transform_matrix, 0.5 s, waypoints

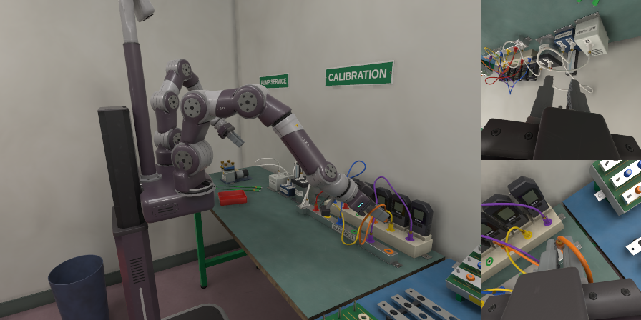R 506 -523 164, 76 -26 -60, -40 -91 -12, 12. L 416 231 264, 54 -48 -69, 67 74 0, 23. Base. Camera -150 -1024 533, 40 88 -25, 91 -42 -5
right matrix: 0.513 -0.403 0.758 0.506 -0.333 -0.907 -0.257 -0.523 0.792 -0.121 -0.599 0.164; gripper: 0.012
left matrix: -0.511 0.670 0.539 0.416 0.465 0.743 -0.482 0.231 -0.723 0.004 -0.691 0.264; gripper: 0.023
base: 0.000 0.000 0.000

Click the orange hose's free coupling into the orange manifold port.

right matrix: 0.672 -0.271 0.690 0.543 -0.173 -0.962 -0.209 -0.512 0.720 0.021 -0.693 0.091; gripper: 0.000
left matrix: -0.511 0.670 0.538 0.416 0.465 0.742 -0.482 0.231 -0.723 0.004 -0.691 0.264
